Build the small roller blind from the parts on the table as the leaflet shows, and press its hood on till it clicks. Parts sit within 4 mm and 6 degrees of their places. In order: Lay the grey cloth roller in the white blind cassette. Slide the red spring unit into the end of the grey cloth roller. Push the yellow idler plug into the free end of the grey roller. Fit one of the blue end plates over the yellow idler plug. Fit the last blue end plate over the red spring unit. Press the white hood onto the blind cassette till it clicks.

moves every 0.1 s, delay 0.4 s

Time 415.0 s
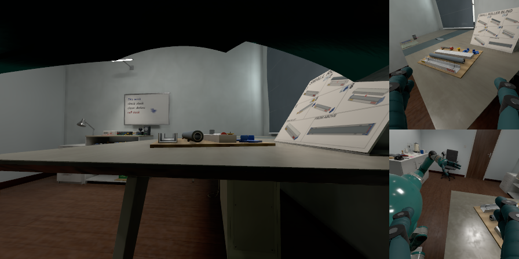C499 R558434286404527512507480598126t500425646i512574647m488574647e636490268 L432454300562527574570524433126t500575645i512426647m488426647e362492217 E496498

hold
R500498500 L500498500
R500494499e498496504 L500494499e500499505
R500489499e496492506 L500489499e500496508
R500485499e496487504 L500485499e501491507
R500481499e497483503 L500480499e501485505
R500477499501500500500e497478503 L500476499501500500500e500481505
R500473500e498474503 L500473500e499479508
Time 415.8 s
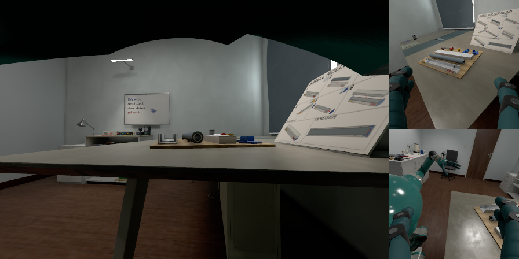C499 R558434286404527512507480598126t500425646i512574647m488574647e635490270 L432453300562527574570525433126t500575645i512426647m488426647e362494219 E496498

R500475500e498476502 L500476501e500479507
R500479500e498480501 L500479500e500480503
R500483500e498484501 L500482500e500483502
R500484500e498485500 L500484500e501485502
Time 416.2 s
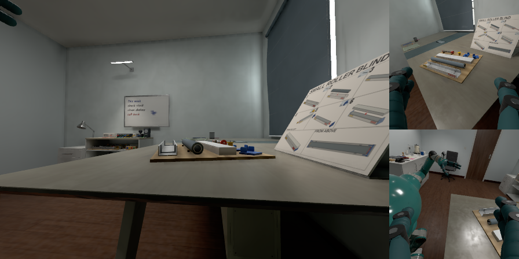C499 R558433286404526512507479598126t500425646i512574647m488574647e634489271 L432452299562526574570525433126t500575645i512426647m488426647e362495222 E496498

R500481501e498482501 L500481500e501483503
R500480500e498481501 L500480500e500481502
R500481500e498482501 L501481500e500482502
R500481500e498481501 L500481500e500482502
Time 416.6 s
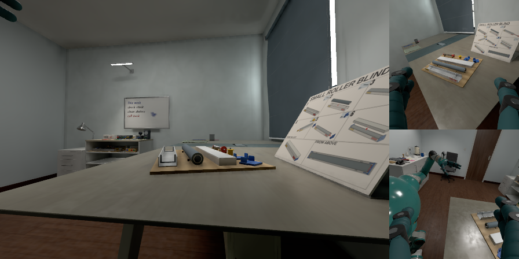C499 R558432285404526512507479598126t500425646i512574647m488574647e634490272 L432451299562526574570525433126t500575645i512426647m488426647e362495223 E496498

R500482500e498482501 L500482500e501483502
R500481500e498482501 L500481500e501482502
R500480500e498480501 L500479500e501481502
R500477500e498479501 L500477500e500479502
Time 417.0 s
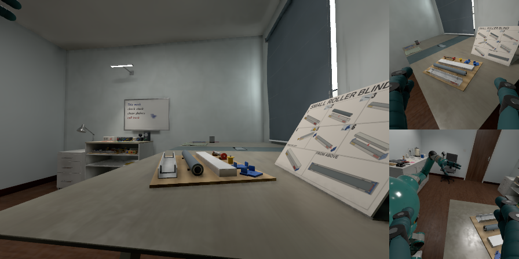C499 R558432285404526512507479598126t500425646i512574647m488574647e633489272 L432451299562526574570525433126t500575645i512426647m488426647e362495224 E496498

R500478500e498479501 L500478500e501479502
R500479500e497480502 L500479500e501480502
R500479500e497480502 L500478500e501480501
R500478500e497479501 L500479500e501480501
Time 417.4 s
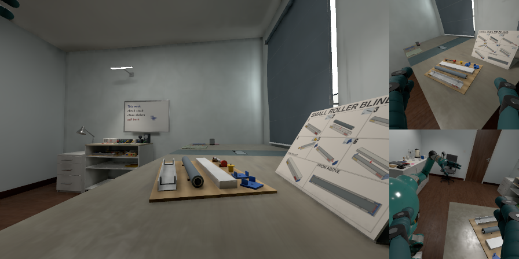C499 R558432284404526512507479598126t500425646i512574647m488574647e632491271 L432451298561526574570525433126t500575645i512426647m488426647e362497224 E496498

R500479500e496480501 L500479500e501481501
R500481500e495482501 L500480500e502482501
R500484501e494485501 L500484501e503484499
R500489502e494490501 L500490501e503489498
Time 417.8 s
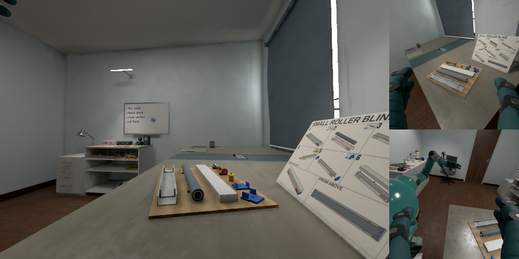C499 R558432283404526512507479598126t500425646i512574647m488574647e631491271 L432451297561526574570525433126t500575645i512426647m488426647e362497223 E496498

R500495502499500500500e496495502 L500495501e503495500
R500499502e498499502 L500500501499500500500e501500503
Re499499502 L500500501
hold
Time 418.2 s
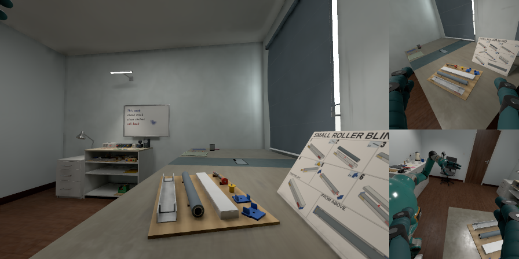C499 R558435282404526512507479598126t500425646i512574647m488574647e628494270 L432455296561526574570525433126t500575645i512426647m488426647e364500222 E496498

hold
hold
B500501501
B499506508
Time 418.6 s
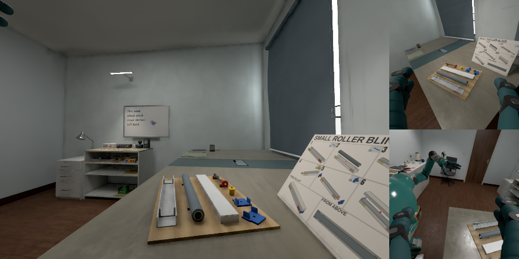C499 R558436282404527512507480598126t500425646i512574647m488574647e627495270 L432456296561527574570524433126t500575645i512426647m488426647e364501222 E496498

B497513518
B494520529
B492526537
B492530541
B492530542
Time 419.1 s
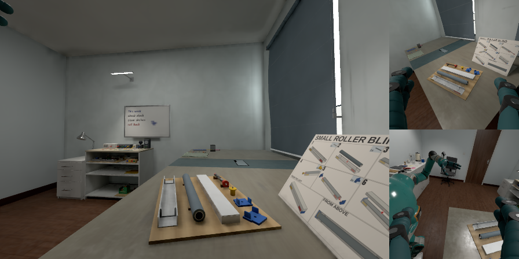C499 R559436282404526512507480598126t500425646i512574647m488574647e625495271 L432455296561527574570524433126t500575645i512426647m488426647e362501221 E496498

B492529540
B493524534
B495518526
B497510516
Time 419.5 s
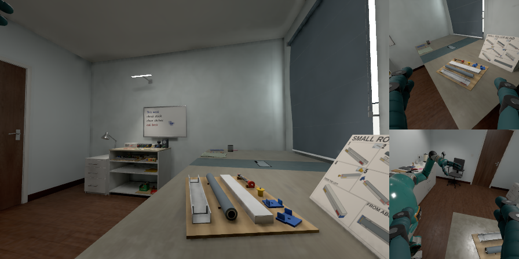C499 R558436282404527512507480598126t500425646i512574647m488574647e627495270 L432455296561527574570524433126t500575645i512426647m488426647e364501222 E496498

B501502507
B508494505
B518486511
B529479518
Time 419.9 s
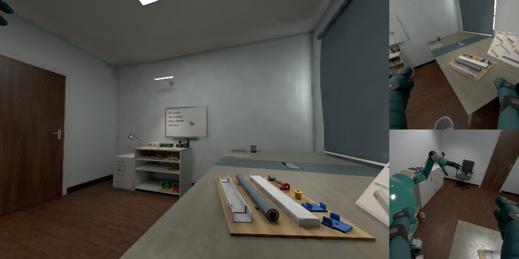C499 R558436282404527512507480598126t500425646i512574647m488574647e627495271 L432455296561527574570524433126t500575645i512426647m488426647e364501222 E496498

B537474524
B541471527
B542470528
B540472526
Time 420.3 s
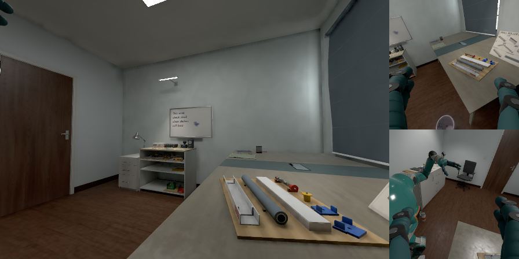C499 R558436282404527512507480598126t500425646i512574647m488574647e628495274 L432455296561526574570524433126t500575645i512426647m488426647e366501224 E496498

B535476522
L499500499 B526481517
B516488511
hold
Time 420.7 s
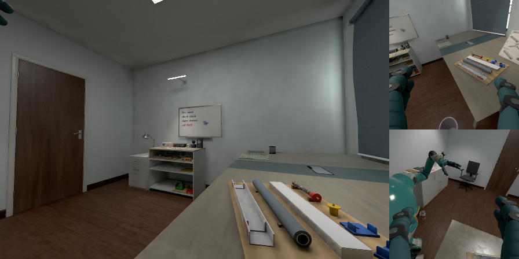C499 R558436282404527512507480598126t500425646i512574647m488574647e628495274 L432455296561527574570524433126t500575645i512426647m488426647e365501223 E496498

hold
hold
hold
hold
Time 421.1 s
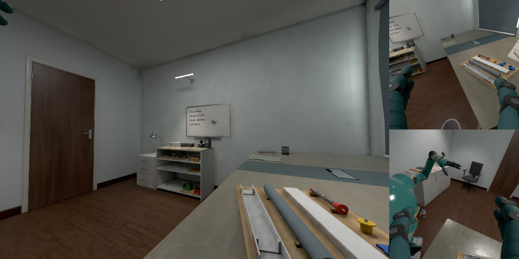C499 R559436282404526512507480598126t500425646i512574647m488574647e627495270 L432455296561527574570524433126t500575645i512426647m488426647e364501222 E496498

hold
hold
hold
E490510
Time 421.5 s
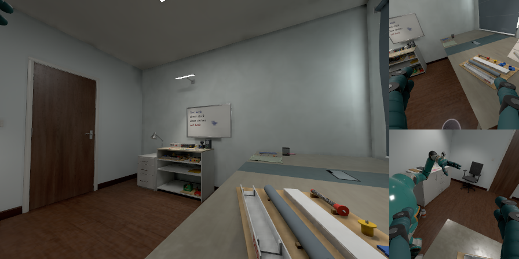C499 R558436282404527512507480598126t500425646i512574647m488574647e628495271 L432455296561527574570524433126t500575645i512426647m488426647e364501223 E496498

E466533
E437561
E418579
E420578
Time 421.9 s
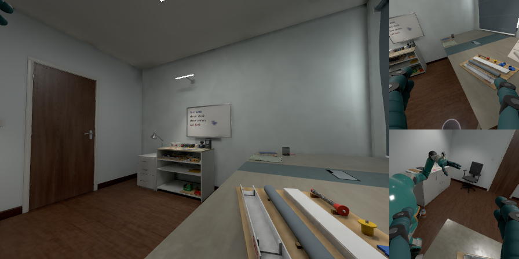C499 R558436282404526512507480598126t500425646i512574647m488574647e627495270 L432455296561527574570524433126t500575645i512426647m488426647e364501222 E496498

E443555
hold
hold
hold
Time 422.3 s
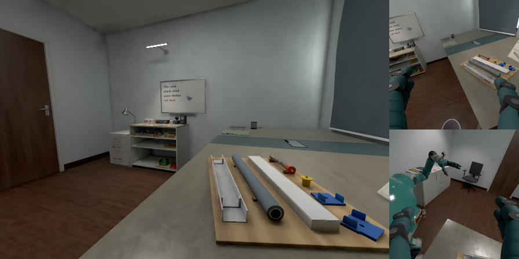C511 R546431292404526491486480597126t500425646i512574647m488574647e615490295 L419451278544527586583524450126t500575645i512426647m488426647e369496192 E484510

hold
hold
hold
R497513509495502494500t500502500i500498500m500498500
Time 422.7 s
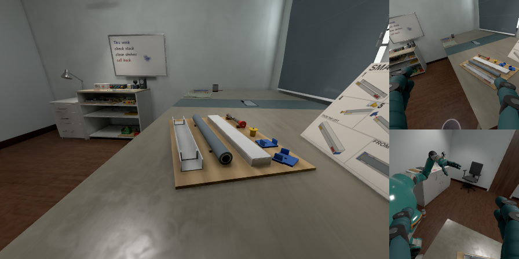C521 R532427299407526473467480592126t500425646i512574647m488574647e600485315 L411446261527527593591524467126t500575645i512426647m488426647e378492166 E473521

R494527520490504487500t500511500i500489500m500489500
R493537528487507483500t500512500i500488500m500488500
R491543532485509480500t500510499i500489499m500489499
R490546534485510478500t500507499i500490499m500490499
R490546534485512478500t500506500i500489500m500489500
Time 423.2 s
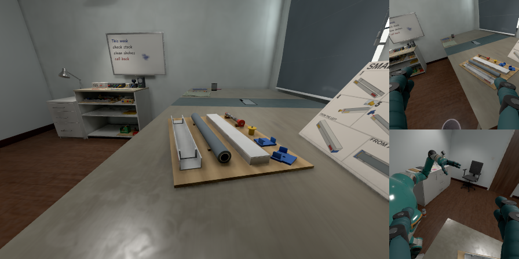C522 R531429300408529473467484593126t500426646i512573647m488573647e600486315 L410446260526527593591524467126t500575645i512426647m488426647e378491166 E472521

R490546534486514479500t500506500i500488500m500488500
R490546534487514479500t500506500i500487500m500487500
R490546534488515479500t500508500i500488500m500488500
R490546534490517479500t500508500i500488500m500488500
